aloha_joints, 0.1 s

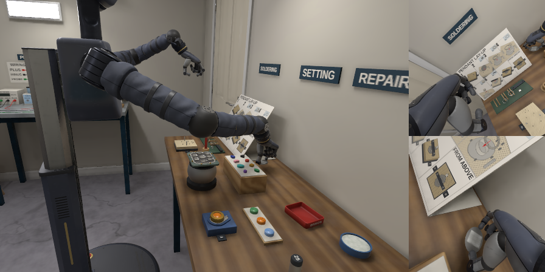R joints 60 34 -69 60 69 -43 -2, 695 -236 36, 0 0 -100, 91 42 0, 33, tips 15 14 112, 15 79 112, 6 45 62, -10 42 56, -22 42 51. L joints 100 55 -75 112 79 -81 42, 529 200 373, 0 0 -100, -96 26 0, 19, tips 17 -23 106, 17 -70 107, 6 -43 74, -10 -40 66, -21 -39 60. Torso joints 784. Base. Camera 41 -1014 464, 40 86 -31, 91 -41 3
[1.741, 0.967, -1.313, 1.961, 1.379, -1.420, 0.742, 0.19, 0.017, -0.023, 0.106, 0.017, -0.070, 0.107, 0.006, -0.043, 0.074, -0.010, -0.040, 0.066, -0.021, -0.039, 0.060, 1.050, 0.602, -1.209, 1.052, 1.202, -0.754, -0.041, 0.34, 0.015, 0.014, 0.112, 0.015, 0.079, 0.112, 0.006, 0.045, 0.062, -0.010, 0.042, 0.056, -0.022, 0.042, 0.051, 0.784, 0.000, 0.000, 0.000]

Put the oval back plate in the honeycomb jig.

[1.741, 0.968, -1.314, 1.961, 1.379, -1.420, 0.741, 0.19, 0.017, -0.023, 0.107, 0.016, -0.070, 0.107, 0.006, -0.043, 0.074, -0.010, -0.041, 0.066, -0.021, -0.039, 0.059, 1.064, 0.604, -1.205, 1.061, 1.200, -0.774, -0.032, 0.18, 0.016, 0.020, 0.111, 0.016, 0.073, 0.111, 0.006, 0.045, 0.062, -0.010, 0.041, 0.057, -0.021, 0.041, 0.051, 0.784, 0.000, 0.000, 0.000]
